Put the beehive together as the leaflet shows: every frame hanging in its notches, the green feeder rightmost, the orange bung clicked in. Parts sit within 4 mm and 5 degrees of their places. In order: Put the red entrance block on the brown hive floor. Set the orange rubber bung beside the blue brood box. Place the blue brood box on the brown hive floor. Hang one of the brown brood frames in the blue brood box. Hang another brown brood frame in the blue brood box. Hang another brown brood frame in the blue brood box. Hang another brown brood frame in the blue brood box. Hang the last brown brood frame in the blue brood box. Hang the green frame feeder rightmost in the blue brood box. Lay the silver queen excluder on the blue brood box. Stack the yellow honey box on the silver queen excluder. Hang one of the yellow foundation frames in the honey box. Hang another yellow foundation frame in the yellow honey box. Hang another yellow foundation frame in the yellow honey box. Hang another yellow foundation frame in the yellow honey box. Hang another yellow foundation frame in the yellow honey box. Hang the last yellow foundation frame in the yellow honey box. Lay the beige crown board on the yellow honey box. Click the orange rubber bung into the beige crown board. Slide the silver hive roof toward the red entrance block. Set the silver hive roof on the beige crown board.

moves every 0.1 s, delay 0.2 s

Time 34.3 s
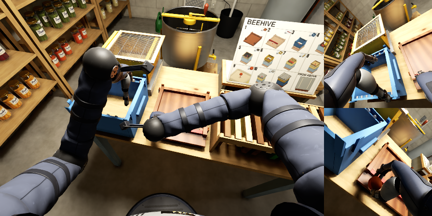C554 R491649331500600500509500600035t515522624i524572625m507571625r490543556l478541551e569578317 L470601348500600500503500400096t515512623i521394624m504394625r487393622l472396602e433613287

R471527503e470515492
R482535518e480514492
R491530518
R497521510
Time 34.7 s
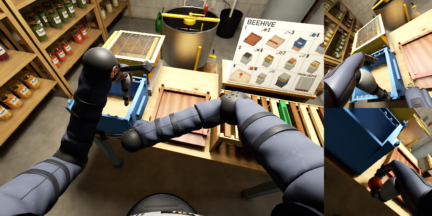C554 R477659328500600500509500600035t515522624i523572625m507571625r490543556l478541551e552585315 L470602348500600500503500400096t515512623i521394624m504394625r487393622l472396602e433614287

R499514504
R500509501t501512498i499493499m500494499
R501504500t500504500i500498500m500498500
R501501500500500501500t500499500i500501500m500501500
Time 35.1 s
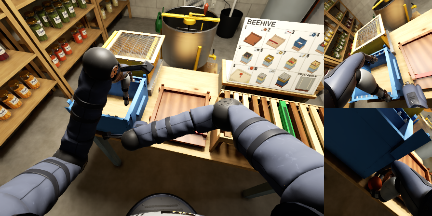C554 R474667332500600500509500600035t515522624i523572625m507571625r490543556l478541551e548589312 L470601348500600500503500400096t515512623i521394624m504394625r487393622l472396602e433613287

Rt500498500i500502500m500502500
R500497500500500499500t500497500i500504500m500504500
R500488500t500496500i500505500m500505500
R500477500t500492500i500508500m500509500r500500503l501498503
